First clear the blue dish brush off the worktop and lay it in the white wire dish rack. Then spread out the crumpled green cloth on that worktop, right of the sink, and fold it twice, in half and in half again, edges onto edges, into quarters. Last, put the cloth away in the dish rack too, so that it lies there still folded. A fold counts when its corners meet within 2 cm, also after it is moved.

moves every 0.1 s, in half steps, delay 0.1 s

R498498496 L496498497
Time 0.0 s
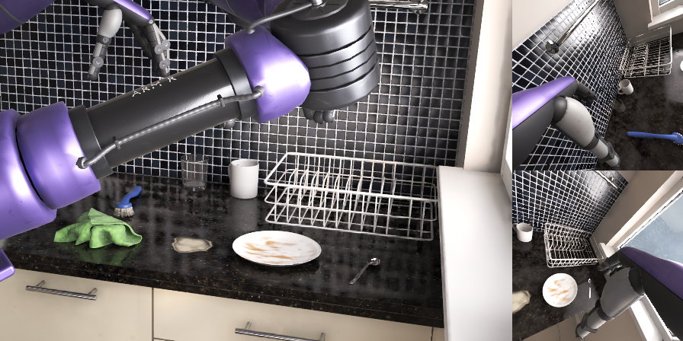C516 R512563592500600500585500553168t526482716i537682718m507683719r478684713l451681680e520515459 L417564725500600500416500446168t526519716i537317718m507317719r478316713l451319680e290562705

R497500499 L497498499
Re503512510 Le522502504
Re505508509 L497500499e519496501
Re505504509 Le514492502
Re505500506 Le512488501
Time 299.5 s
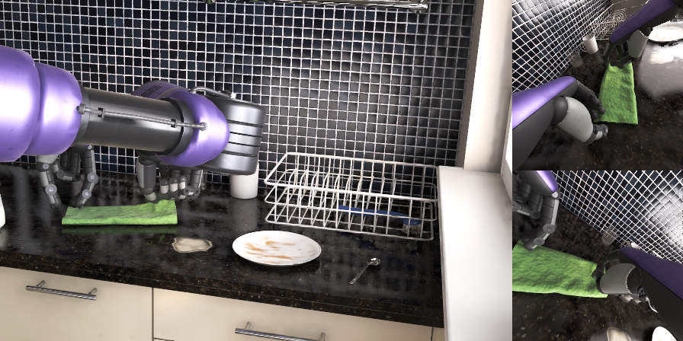C516 R447645663499600502531499595000t558637665i551692712m510570612r483566603l461566596e488556518 L385641679504596471422485440030t526446718i542390719m511390719r482429616l463432605e229561670

R499480498e496504505 L495488496
R502460499e498492505 L497476495498500501500
R506448495e504482503 L497466495m499501500
R510446488e511480494 L495462496500502500500m500501500
R524456472499504498500 L492464493507510501500
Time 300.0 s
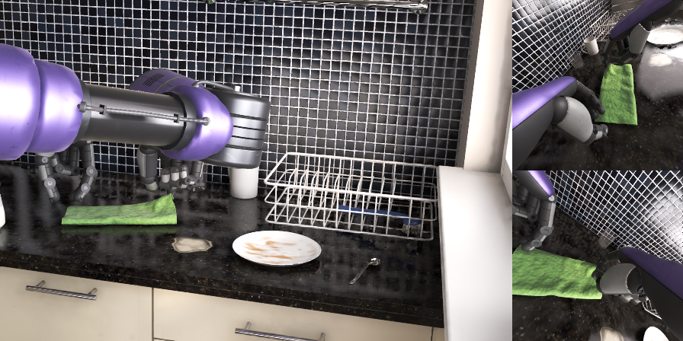C516 R449636662500600502531499595000t558637665i550692712m510570612r483566603l461566596e491552517 L384635679504596471422485440030t526446718i542390719m511390720r482429616l463432605e229562669

R535464455498510501500 L489468492514518502500
R544470441498514501500 L488468490522522502500
R547472435496512502500 L485470490522522502500
R538478444496510502500 L485474490516518501500
R527486461494506501500 L490484494510512502500
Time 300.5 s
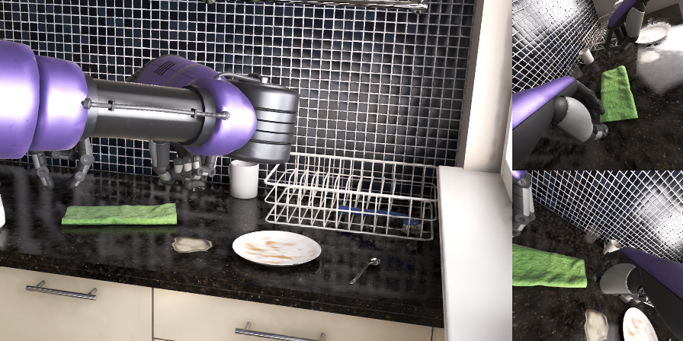C516 R460627648500600504541496591000t558637665i550692712m510570612r483566603l461566596e503548504 L381627678500599488413494452030t526446718i542390719m511390720r482429616l463432605e226564666

R512496480 L494492497
hold
hold
L497498499500502500500
hold
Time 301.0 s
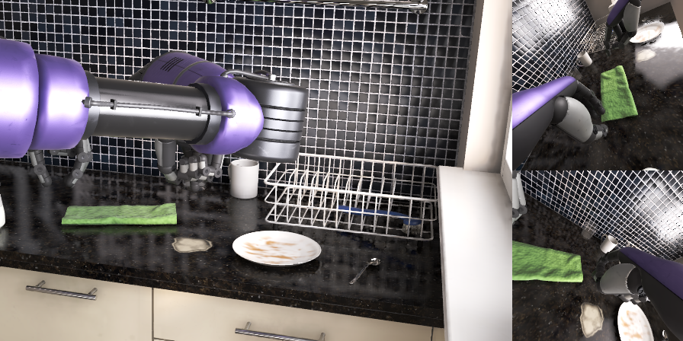C516 R461627646499600501542499591000t558637665i550692712m510570612r483566603l461566596e503546504 L380627678498599490411494454030t526446718i542390719m511390720r482429616l463432605e226564667

L498498496
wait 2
L498498496
L500498496e522466534
Re496518500 Le520464535
hold
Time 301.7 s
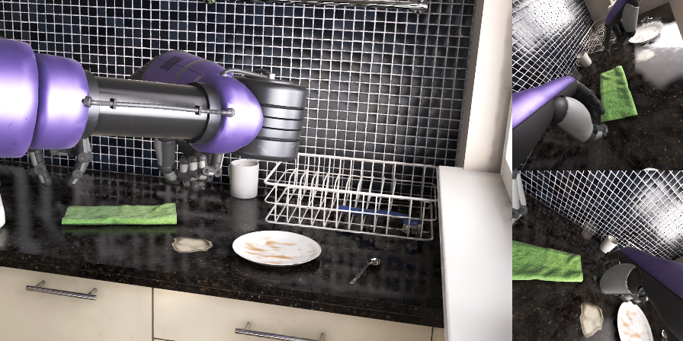C516 R461627646500600501541499591000t558637665i550692712m510570612r483566603l461566596e503547504 L380626678499600490411494454030t526446718i542390719m511390720r482429616l463432605e226563667

hold
hold
R486504516500494500500 L514504509504504500500t500508500i500492500m500491500
R473512534500486500500 L533510521509508500500t500517500i500483500m500483500
R463522553502478499500 L549514533512512501500
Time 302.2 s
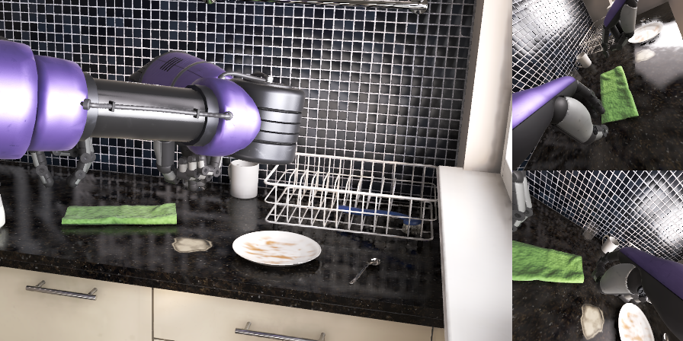C516 R459628649499600500537500593000t558637665i550692712m510570612r483566603l461566596e501548507 L384628680498600494410495457046t526454718i542382719m511382720r482429616l463432605e230559672

R458526562502476499500 L557516540513514500500
R455522560502476499500 L558514537514514497500
R457518556506478499500 L553512536515514494500
R463518553508480498500 L546512532515512494500
R469516544507482501500 L537508528512510494500
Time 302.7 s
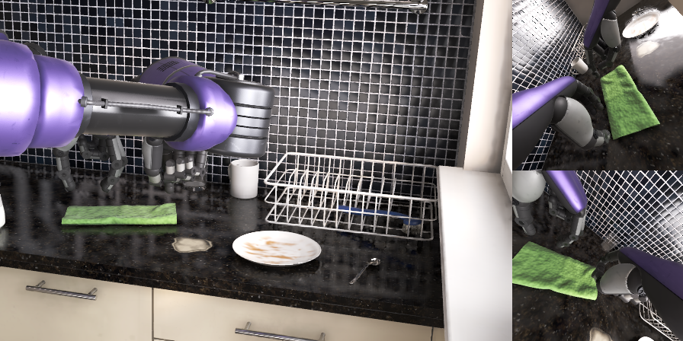C516 R448635665500600498515502599000t558637665i550692712m510570612r483566603l461566596e489549519 L399633691494600505405496469064t526463718i542373719m511373720r482429616l463432605e249533689

R476510533507486501500 L529504521510508493500
R487504518 L513500511
L501496502503500494500
hold
hold
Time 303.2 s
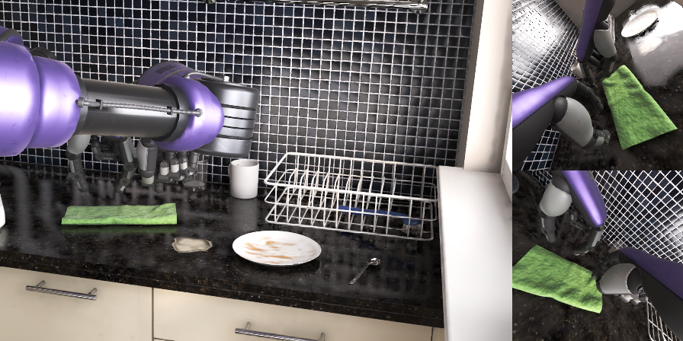C516 R445636670500600500508500600000t558637665i550692712m510570612r483566603l461566596e486551522 L404634694497599510404500472064t526463718i542373719m511373720r482429616l463432605e254527692

hold
L494498501
R496506497 L492506502
R496520497 L493522504502500499500
R497532499e486534503 L494530505
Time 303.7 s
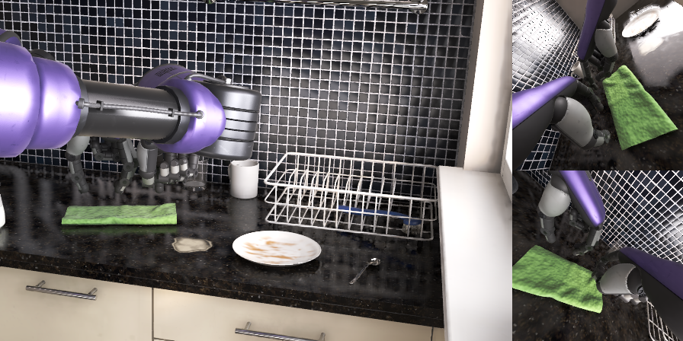C516 R445639670499600501509499600000t558637665i550692712m510570612r483566603l461566596e486552521 L404636695498599511404501472064t526463718i542373719m511373720r482429616l463432605e254527692

R499530498e488532502 L494528505501500497500
R499524498e488528502 L493522504
R496518497 L493518499
R496514497 L495512498
R501506497
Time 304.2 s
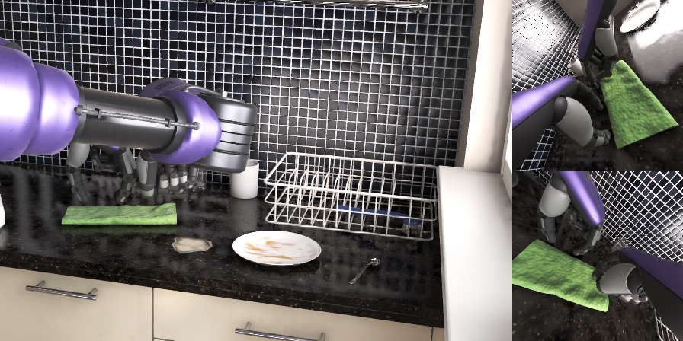C516 R445646670499600501508499600000t558637665i550692712m510570612r483566603l461566596e485557521 L404643695498599511404502472065t526464718i542373719m511373720r482429616l463432605e256525693

L494504501
Ri500501500 Lt501499500
Li500499501
R497500495 L493504499
R499500489 L494502492t502498500
R499502485i500499500 L495502487
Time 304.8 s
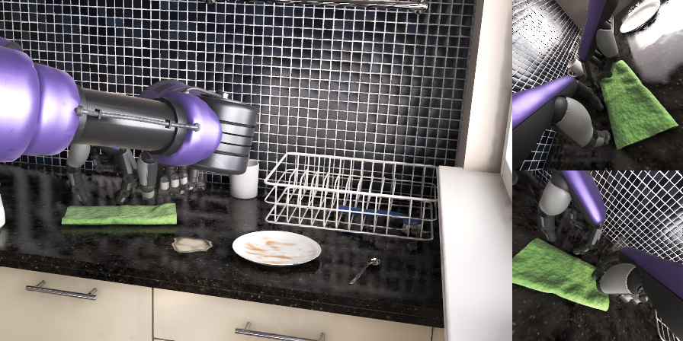C516 R445646669499600501509499600000t558637665i550693712m510570612r483566603l461566596e486557520 L404643695499599511404502472065t525464718i541374720m511373720r482429616l463432605e256525693

R500500482 L495502482i500499500
R500500482 L495502482
R500500482 L495502482
R500500482 L495502482
R500498482 L495502482t503500501
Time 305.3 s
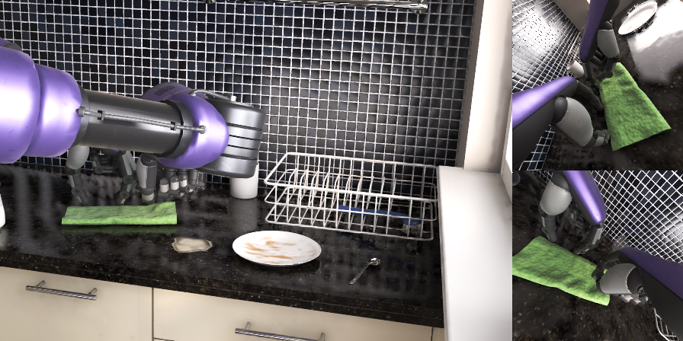C516 R445646665500600502509498600000t558637665i550693712m510570612r483566603l461566596e489557517 L405643691499599511404502472063t525462717i541373720m511373720r482429616l463432605e258524694

R500498487 L495502487t503501501
hold
Li501500500
Lt504502500
Lt504502500
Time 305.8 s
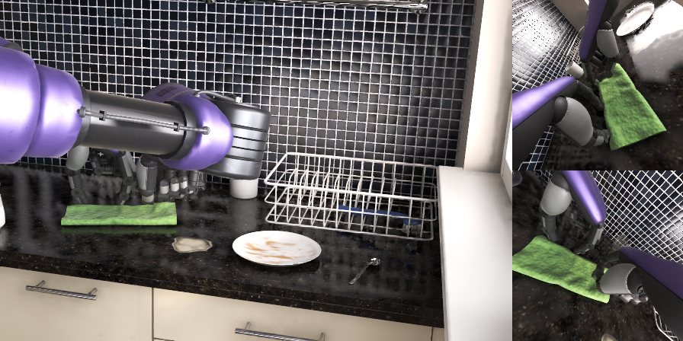C516 R446646663499600501509499600000t558637665i550692712m510570612r483566603l461566596e490557516 L405643689498599511404502472062t525462718i541373719m511373720r482429616l463432605e260523694

R499490498 L493496499t504503500
R497472499 L494484501
R497454499 L495472503
R496446500 L495464503t498500500
R486458491502498499500 L502470508497502499500t497499500
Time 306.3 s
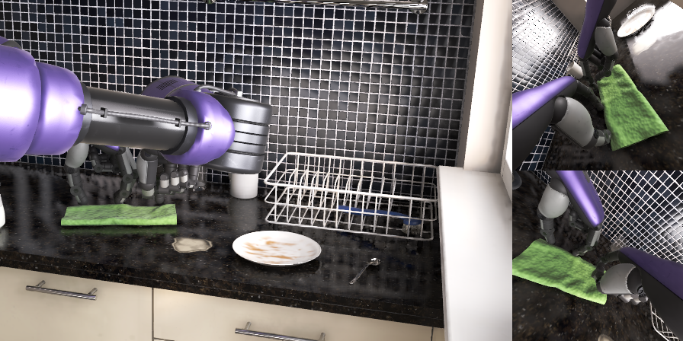C516 R446640664499600501509499600000t558637665i550692712m510570612r483566603l461566596e491553516 L405639689499599511404502472065t529464718i542373720m511373720r482429616l463432605e256525693

R471478475508498498500 L515480515493506499500
R456502455512498498500e524534465 L526488520489510501500
R448518444515498499500 L533490519487512500500
R444526441513496500500 L537490519486512498500
R443528442512494501500 L536492522487512496500
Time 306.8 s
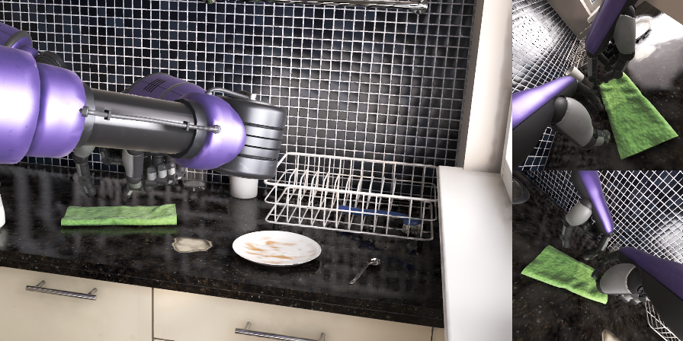C516 R437636655501599514508486599000t558637665i550692712m510570612r483566603l461566596e498559506 L411636692498600502402499481064t526463718i542373720m511373720r482429616l463432605e266513696

R448524448509494500500 L532494522489510497500
R459520460504496500500 L523494517491506496500
R473514474500498500500 L515492510e564466510
hold
R494504497
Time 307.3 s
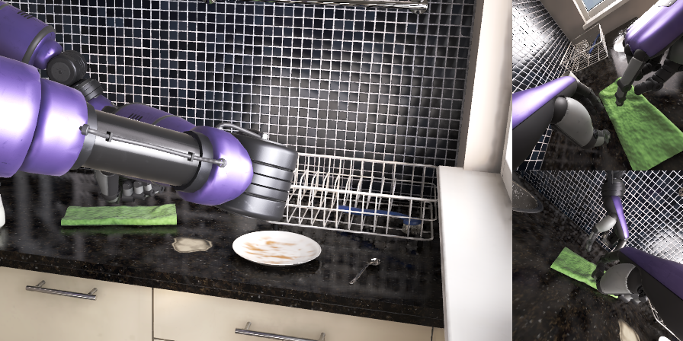C516 R427641646501597523506477597000t558637665i550692712m510570612r483566603l461566596e500568500 L419635695499600492401498489064t526463718i542373720m511373720r482429616l463432605e277503698

R497502499496498502500 L496498500
hold
hold
hold
hold
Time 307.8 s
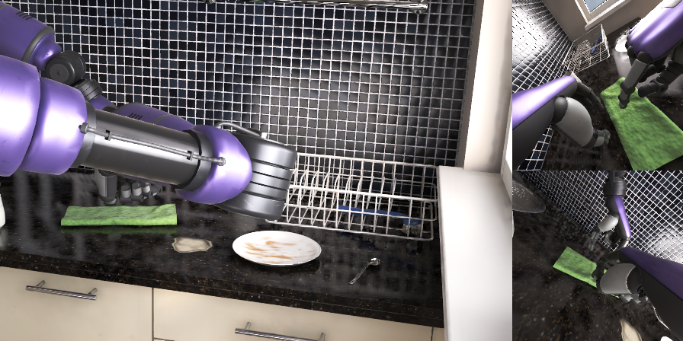C516 R427641646500598522505478597000t558637665i550692712m510570612r483566603l461566596e500567500 L419635695500600493401499488064t526463718i542373720m511373720r482429616l463432605e276503697

L493496499
hold
hold
hold
hold
Lt500502501i499497501m500501499
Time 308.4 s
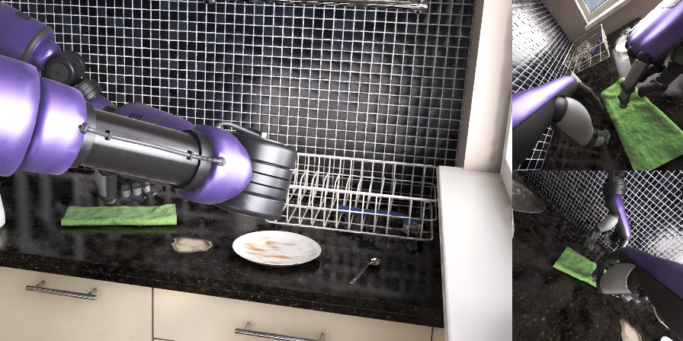C516 R427641646500598522505478598000t558637665i550692712m510570612r483566603l461566596e500567500 L419635696500600493401499488064t526463718i542373720m511373720r482429616l463432605e275504697

Lt500513502i497484503m498516491
Lt500530503i494471503m498543460
Lt500545499i489456498m499545434
Lt501536498i493465497m497531431
Lt500525496i494474495m500512452
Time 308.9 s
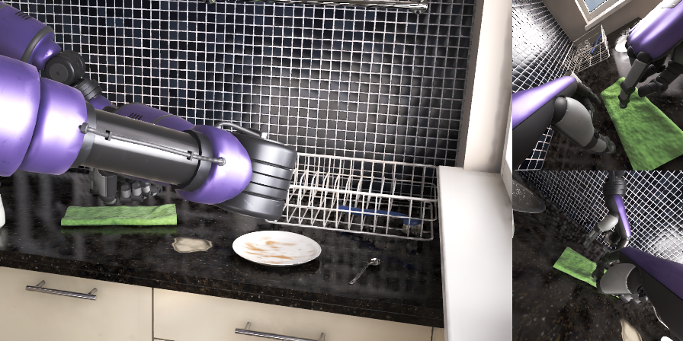C516 R427641646500598522505478598000t558637665i550692712m510570612r483566603l461566596e500567500 L419635696500600493401499488106t526507719i533328720m508422653r482429616l463432605e275503697

Lt500512497i494490497m501503483
Lm502500491
hold
hold
hold
